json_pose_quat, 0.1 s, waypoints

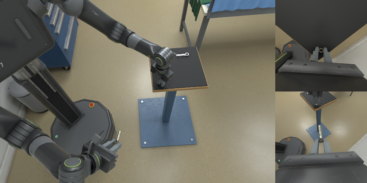R 548 32 157, -7 70 -71, 97 20 11, 16. L 454 433 15, 0 0 -100, 100 -6 0, 16. Camera 751 -19 824, -38 35 -86, 74 67 -5
{"right": {"position": [0.548, 0.032, 0.157], "rotation": [0.258, -0.567, -0.732, -0.275], "gripper": 0.016}, "left": {"position": [0.454, 0.433, 0.015], "rotation": [0.001, 0.728, 0.686, -0.002], "gripper": 0.016}}

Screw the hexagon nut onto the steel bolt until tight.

{"right": {"position": [0.547, 0.033, 0.158], "rotation": [0.257, -0.566, -0.733, -0.276], "gripper": 0.000}, "left": {"position": [0.455, 0.430, 0.036], "rotation": [0.004, 0.727, 0.686, -0.004], "gripper": 0.000}}
